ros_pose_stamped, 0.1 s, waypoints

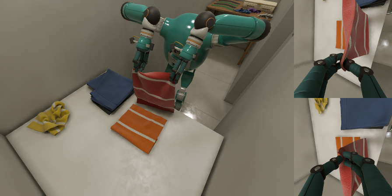R 660 -75 1081, 51 -3 -86, -86 5 -51, 0, tips 0 -8 146, 12 7 146, -12 8 146. L 663 117 1100, 49 -15 -86, -86 5 -50, 0, tips 0 4 146, 12 -5 147, -12 -3 146. Base. Camera 1116 213 1490, -58 -29 -76, -47 88 2
right_pose: {position: {x: 0.6597, y: -0.0755, z: 1.0807}, orientation: {x: -0.662, y: 0.701, z: -0.195, w: 0.181}}
right_gripper: {position: 0.0000}
right_thumb: {thumb_x: 0.0000, thumb_y: -0.0077, thumb_z: 0.1455}
right_index: {index_x: 0.0115, index_y: 0.0070, index_z: 0.1460}
right_middle: {middle_x: -0.0115, middle_y: 0.0082, middle_z: 0.1463}
left_pose: {position: {x: 0.6626, y: 0.1169, z: 1.0997}, orientation: {x: -0.651, y: 0.710, z: -0.229, w: 0.137}}
left_gripper: {position: 0.0000}
left_thumb: {thumb_x: 0.0000, thumb_y: 0.0044, thumb_z: 0.1458}
left_index: {index_x: 0.0115, index_y: -0.0051, index_z: 0.1475}
left_middle: {middle_x: -0.0115, middle_y: -0.0027, middle_z: 0.1464}
base: {forward: 0.0000, left: 0.0000, turn_left: 0.000}

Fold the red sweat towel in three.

right_pose: {position: {x: 0.6593, y: -0.0734, z: 1.0902}, orientation: {x: -0.662, y: 0.701, z: -0.195, w: 0.180}}
right_thumb: {thumb_x: 0.0000, thumb_y: 0.0211, thumb_z: 0.1274}
right_index: {index_x: 0.0115, index_y: -0.0140, index_z: 0.1348}
right_middle: {middle_x: -0.0115, middle_y: -0.0129, middle_z: 0.1356}
left_pose: {position: {x: 0.6627, y: 0.1186, z: 1.1135}, orientation: {x: -0.649, y: 0.712, z: -0.227, w: 0.141}}
left_thumb: {thumb_x: 0.0000, thumb_y: -0.0240, thumb_z: 0.1264}
left_index: {index_x: 0.0115, index_y: 0.0190, index_z: 0.1335}
left_middle: {middle_x: -0.0115, middle_y: 0.0195, middle_z: 0.1339}
base: {forward: 0.0001, left: 0.0000, turn_left: 0.000}
